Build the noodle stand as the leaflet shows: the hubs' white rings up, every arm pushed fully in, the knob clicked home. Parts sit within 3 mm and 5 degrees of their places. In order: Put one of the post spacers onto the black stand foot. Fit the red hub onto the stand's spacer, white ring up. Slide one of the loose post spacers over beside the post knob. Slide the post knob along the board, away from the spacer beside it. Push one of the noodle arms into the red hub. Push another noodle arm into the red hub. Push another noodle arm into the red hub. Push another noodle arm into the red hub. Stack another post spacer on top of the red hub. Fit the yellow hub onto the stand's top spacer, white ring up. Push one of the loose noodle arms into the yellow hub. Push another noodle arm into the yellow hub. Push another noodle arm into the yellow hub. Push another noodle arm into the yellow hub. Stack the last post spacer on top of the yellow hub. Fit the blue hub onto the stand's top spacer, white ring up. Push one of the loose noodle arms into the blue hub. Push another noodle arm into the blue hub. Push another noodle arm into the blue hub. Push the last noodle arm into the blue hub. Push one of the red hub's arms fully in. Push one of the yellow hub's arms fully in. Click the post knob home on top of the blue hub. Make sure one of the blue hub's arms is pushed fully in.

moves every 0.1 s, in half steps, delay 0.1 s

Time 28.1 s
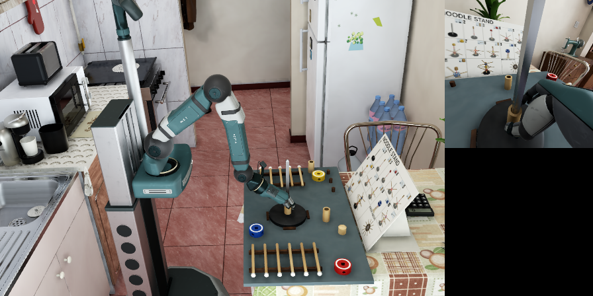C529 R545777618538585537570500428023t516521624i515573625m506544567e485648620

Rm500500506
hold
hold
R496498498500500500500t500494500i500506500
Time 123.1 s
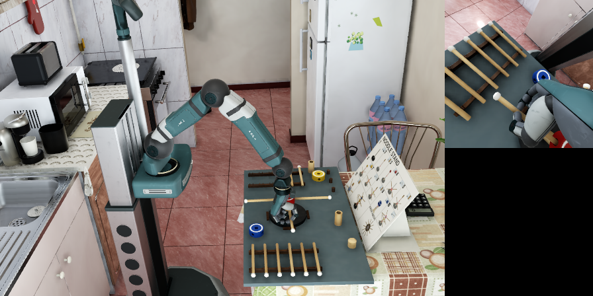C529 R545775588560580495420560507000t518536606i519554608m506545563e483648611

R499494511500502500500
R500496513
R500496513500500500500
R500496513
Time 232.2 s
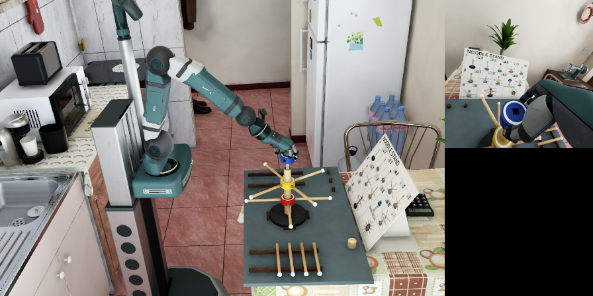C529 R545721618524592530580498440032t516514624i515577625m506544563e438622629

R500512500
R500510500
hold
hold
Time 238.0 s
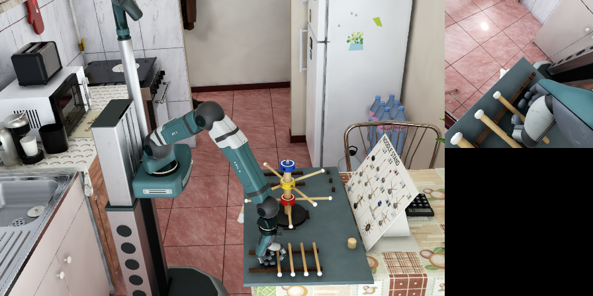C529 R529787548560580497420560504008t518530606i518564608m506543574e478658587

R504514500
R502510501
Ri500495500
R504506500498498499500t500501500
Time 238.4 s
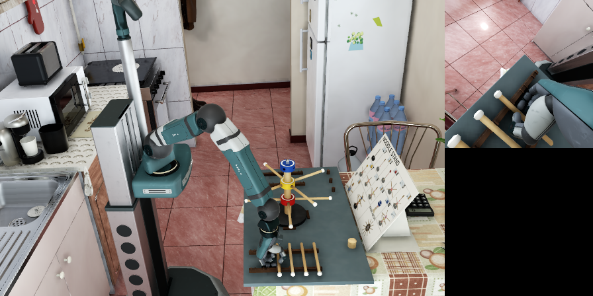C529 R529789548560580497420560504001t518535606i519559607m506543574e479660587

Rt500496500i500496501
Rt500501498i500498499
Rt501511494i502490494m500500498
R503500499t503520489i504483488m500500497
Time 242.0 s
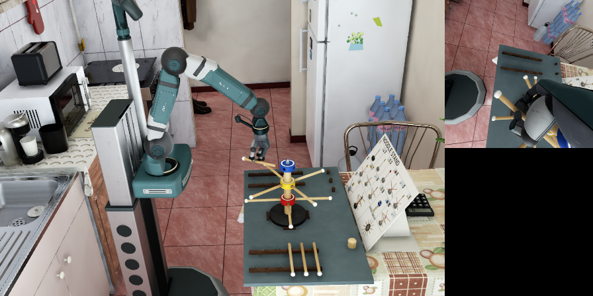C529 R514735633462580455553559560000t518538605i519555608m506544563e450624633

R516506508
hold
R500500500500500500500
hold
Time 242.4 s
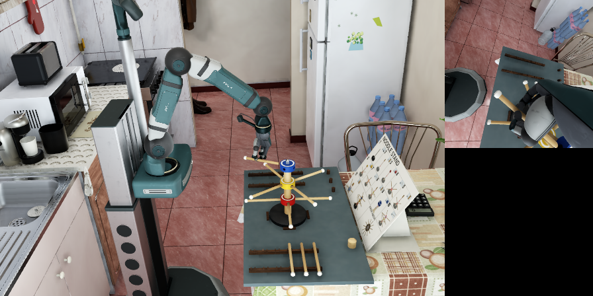C529 R517736636465580451547560565000t518538605i519555608m506544563e452626635

hold
hold
hold
R507498499t502519487i505479483m500501499
R513498497500502500500
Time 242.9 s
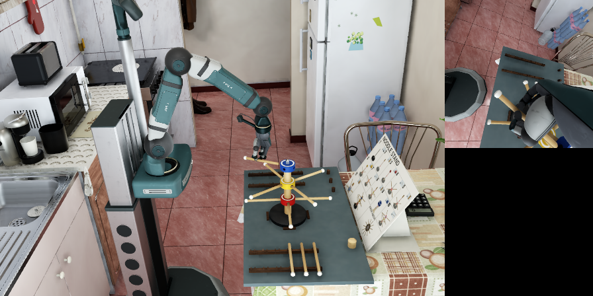C529 R517736636465580451547560565000t518538605i519555608m506544563e453626635

R514500494
R514500491
R510496494
R504494497500498500500
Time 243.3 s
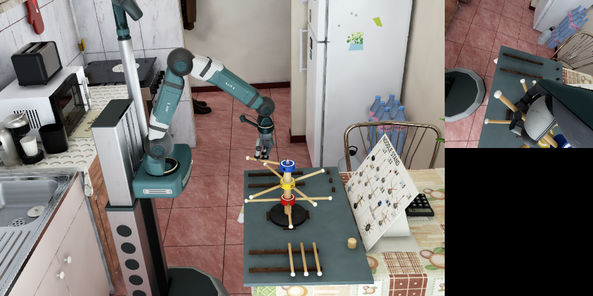C529 R519736635464580451547560564000t518537605i519555608m506545562e455626634

R502492496
R502492492500494500500
R498492483500478500500
R492494476501468498500
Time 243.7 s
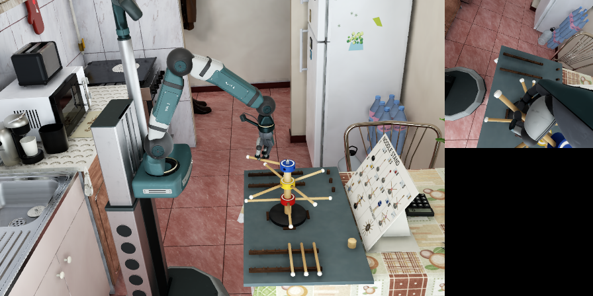C529 R520735635465580451546560565000t518537605i519555608m506545562e454626634

R503496490501492498500
R518498514500526500500
R529500526500544500500
R529500522500542500500
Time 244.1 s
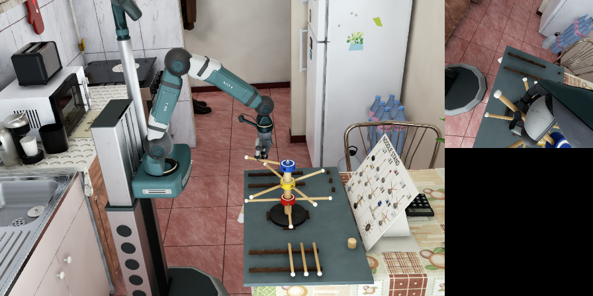C529 R519734634467580449543560567000t518537605i519555608m506545562e454626634

R511500501501510498500
R494500481501476498500
R484498469501456498500
R486498470500458500500
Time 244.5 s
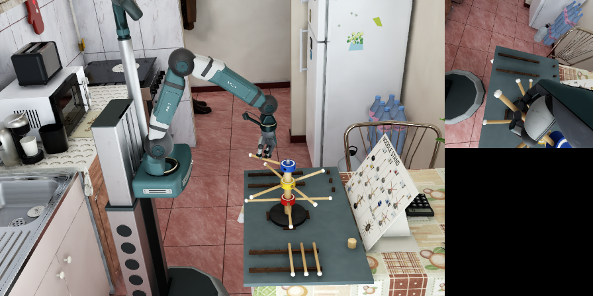C529 R521734635463580452549560563000t518537605i519555608m506545562e455626634

R503498490500490500500
R519500512500526500500
R528500524500544500500
R527500521500542500500
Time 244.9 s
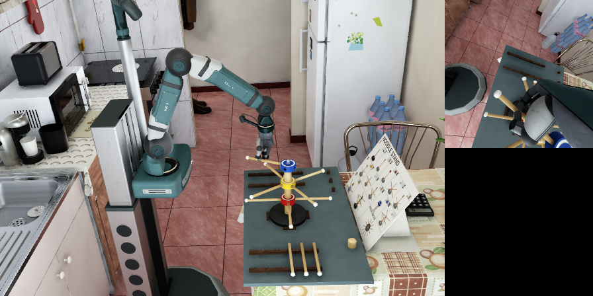C529 R520734633467580449543560567000t518537605i519555608m506545562e454626634

R512498502500510500500
R494498481501474498500
R484500469501456498500
R488498471501460498500
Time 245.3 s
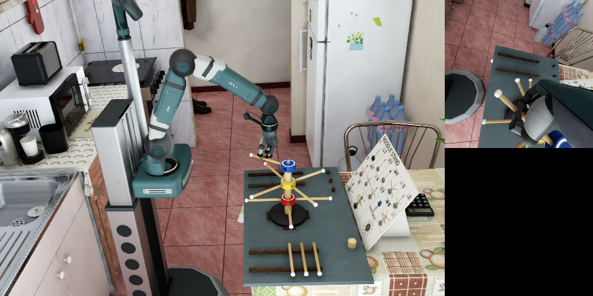C529 R522734634463580452548560563000t518537605i519555608m506545562e456627634

R502498492500490500500
R518500514500526500500
R527500523500544500500
R526500520500542500500
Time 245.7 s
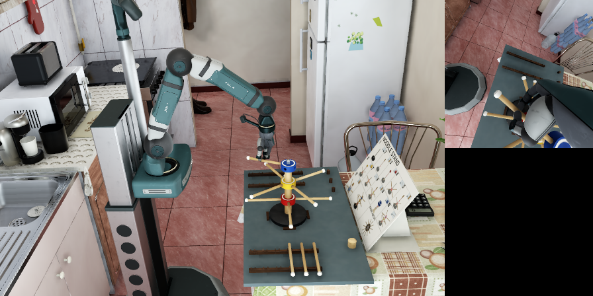C529 R521734633467580449543560567000t518537605i519555608m506545562e455626634

R511498501500510500500
R494498481501474498500
R486500470501456498500t501519488i505479482
R490500472500460500500
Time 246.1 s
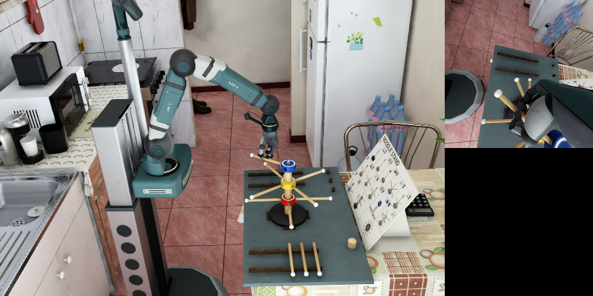C529 R522734634463580452548560563000t518537605i519555608m506545562e456627634

R502500492500490500500
R516498513500524500500
R527498523500544500500
R527500518500542500500
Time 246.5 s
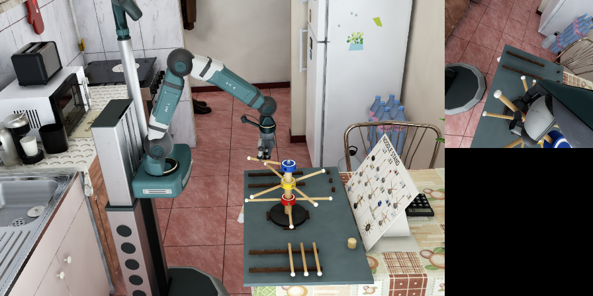C529 R521734631469580448541560569000t518537605i519555608m506545562e455627634

R511500501501510498500
R493500483501476498500
R490498477500464500500
R495498479500468500500
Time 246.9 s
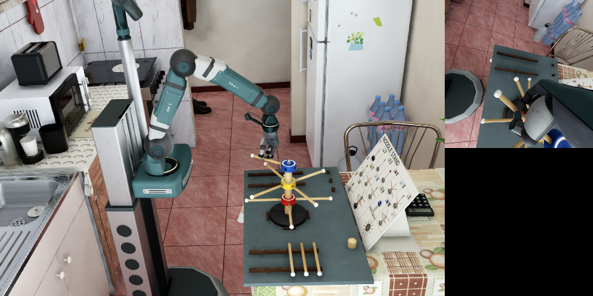C529 R523734633463580452549560563000t518537605i519555608m506545562e456627634

R504498493500492500500
R511498505500514500500
R512498508500516500500
hold
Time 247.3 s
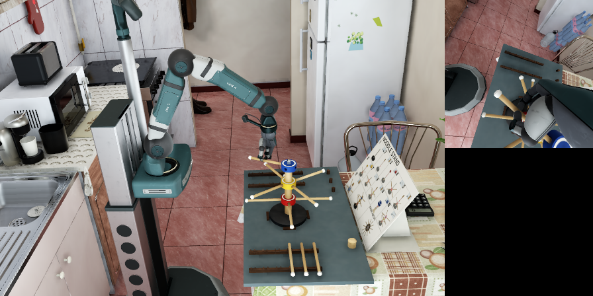C529 R522734632467580450543560567000t518537605i519555608m506545562e456627633

R502498501501502498500
R498498504
R498498504
hold
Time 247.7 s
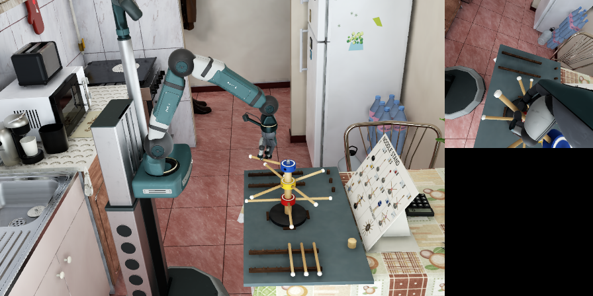C529 R522734633465580451546560565000t518537605i519555608m506545562e455627634

R500498500
hold
R500500500500500500500
hold
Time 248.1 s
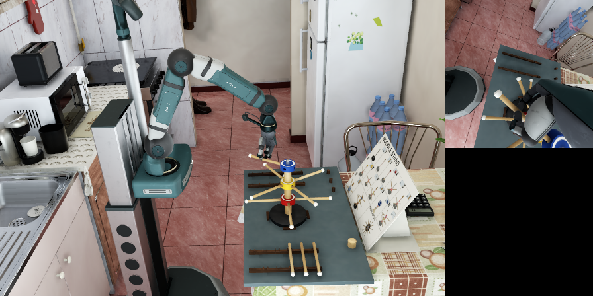C529 R522733633465580451546560565000t518537605i519555608m506545562e455626634

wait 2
R504500497500498500500
R505500496
R505500494500496500500
R505500491501494498500
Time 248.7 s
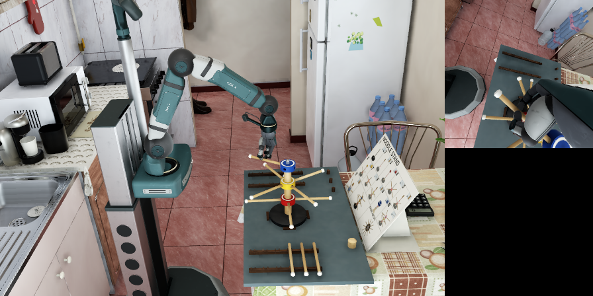C529 R522733633466580450545560566000t518537605i519555608m506545562e455627634

R499500484501478498500
R496500478500468500500
R502500492500492500500
R516500513500526500500
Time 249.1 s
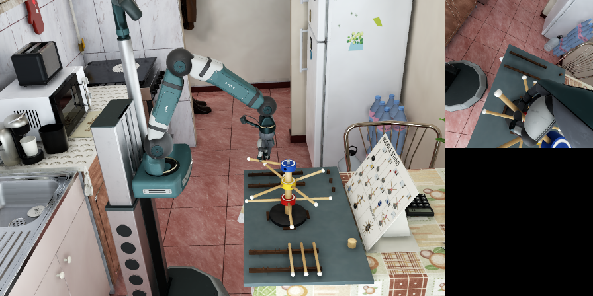C529 R521734630473580446535560572000t518537605i519555608m506545562e454626633

R525500522500544500500
R526500520500542500500t500518489i505479481
R511498501501510498500
R494498486501476498500
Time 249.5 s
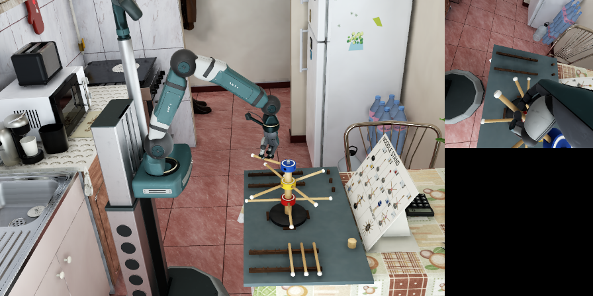C529 R524734634460580455552560560000t518537605i519555608m506545562e457627634

R489498481500468500500
R496498487500480500500
R505498496500496500500
R508498502500506500500
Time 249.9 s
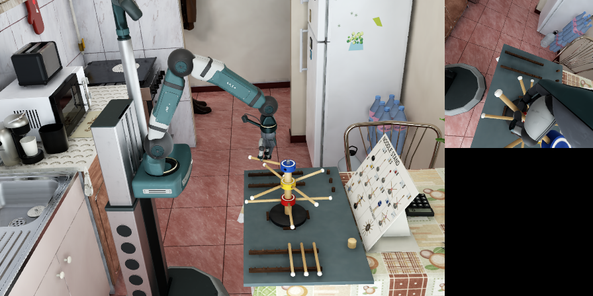C529 R522734631469580449542560568000t518537605i519555608m506545562e455627633

R504498505500508500500
R500498504
R498498504
R496500503
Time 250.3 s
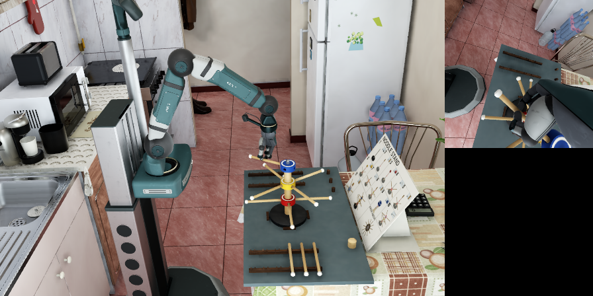C529 R522733632467580450545560566000t518537605i519555608m506545562e455627634

hold
hold
hold
hold
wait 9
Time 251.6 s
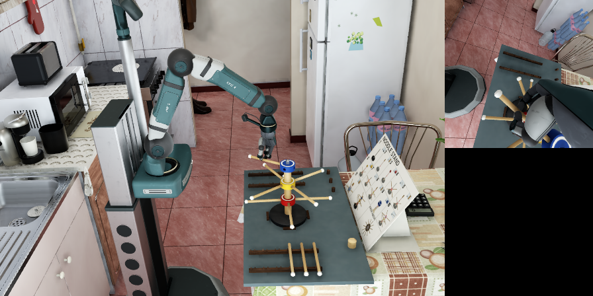C529 R522733633466580450545560566000t517537605i519555608m506545562e455626634

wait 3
R502498496500496500500
R504496493
R502496496
R502496501t501514493i504483486
R501496503t500505498i501493496
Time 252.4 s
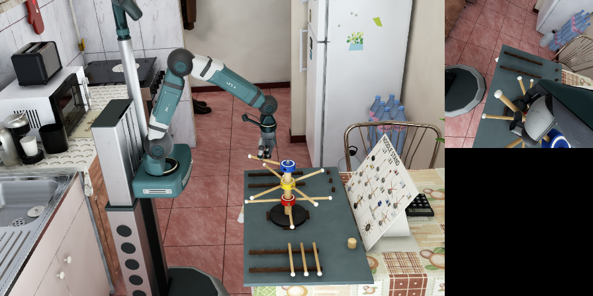C529 R522733632467580449543560567000t517537605i519555608m506545562e455626633

Rt500499500i500501500
Rt500497500i500503500
Rt500495500i500505499
Rt500490501i499511499m500499505
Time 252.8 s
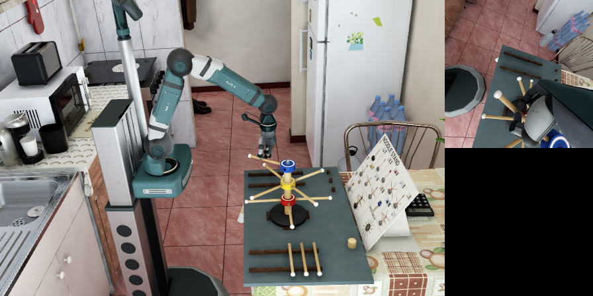C529 R522732632467580449543560567001t517535606i519557608m506545562e454626634

Rt500494501i499509500m500498507
Ri499505500m500499508
Rm500500507
Rm500500505
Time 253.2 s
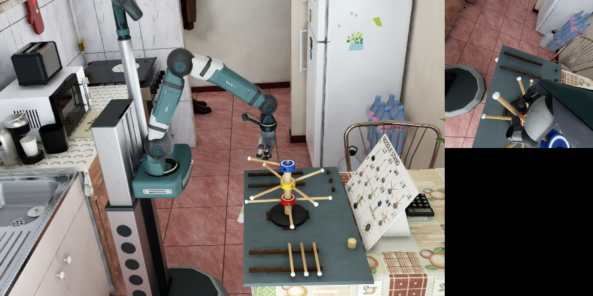C529 R522732632467580449543560567012t517528607i518566607m506543569e454626634

hold
hold
R502498501m500500501
R506484510500496500500
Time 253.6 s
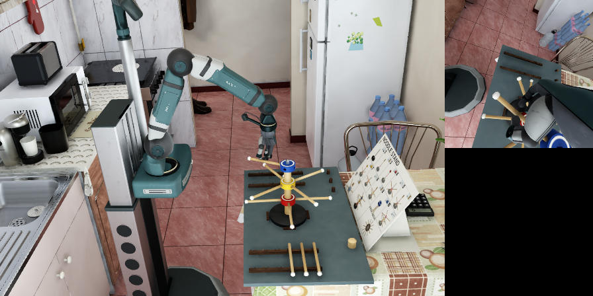C529 R522732632467580449543560567011t517528607i518566607m506543574e454626634

R512470515
R512464499500508500500
R507466472500524500500t500501499
R504466435500546500500t500504498i500497499m500500499
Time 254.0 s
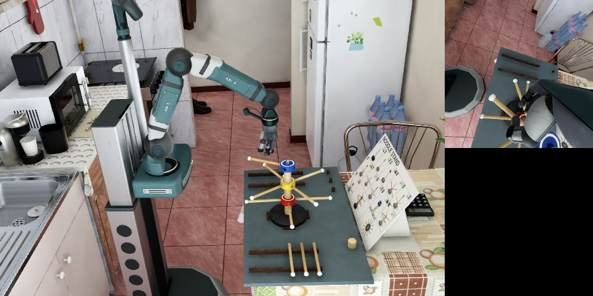C529 R523727634467580450544560567011t517528607i518566607m506543574e453626634

R502468409500564500500t500502500i500498501m499500500
R502478400500576500500t501504499i501496499m500500499
R503494403499580502500t500499501i500500501m500500501
R505510412501580503500t501503499i501496498m500500499
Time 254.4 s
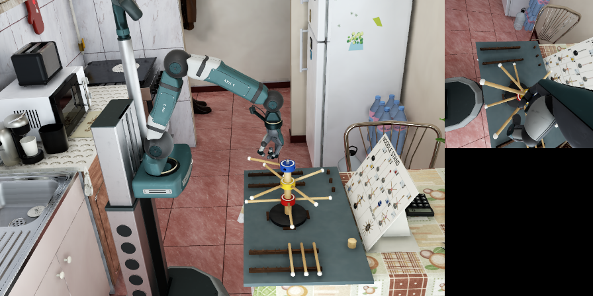C529 R524721616447580472570560538007t517531606i518563607m506543573e452626629

R507524420500580500500t500499501i500501501m500500501
R507536429500580500500
R506546436500580500500
R509554439500582500500
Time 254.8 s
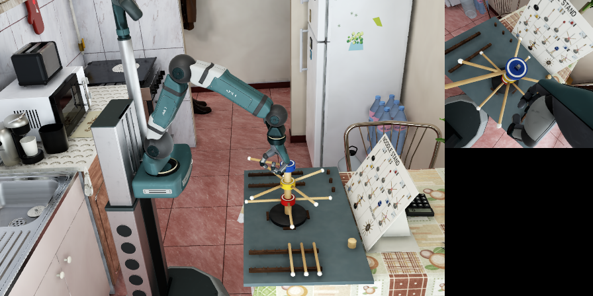C529 R525726601439579506579561492007t518531606i518563608m506543574e457628622

R509558444498582499500
R507562447498580499500
R504564448498580499500
R505564446498580499500
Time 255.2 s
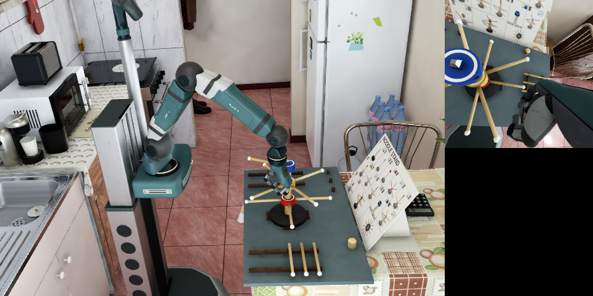C529 R527739590453579539561561449008t518531607i518564608m506543574e463632614

R505564446498580499500
R506564449498580499500
R505566451498580499500
R503566450498580499500
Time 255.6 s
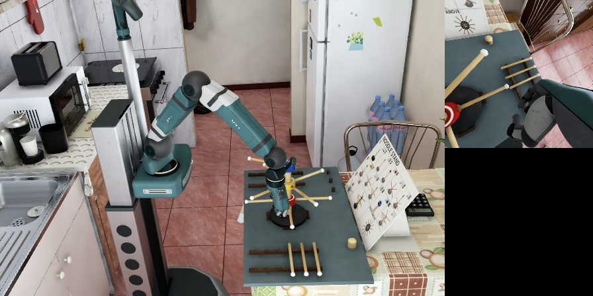C529 R530752580482579558522561424008t518531607i518564608m506543574e468638606

R503566450500580500500
R505566451500580500500
R505566451498580499500
R507562452498580499500
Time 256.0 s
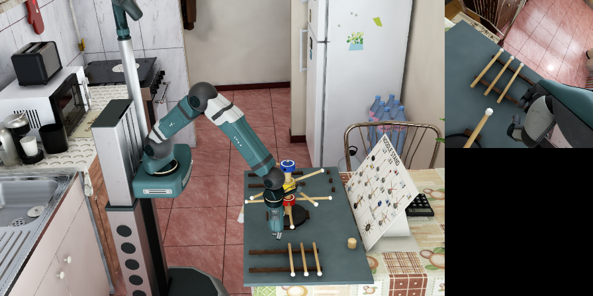C529 R532767569517580558475561424008t518531607i518564608m506543574e473645599

R508556454498580499500
R509546457498582499500
R508536459498582499500
R511520461498580499500
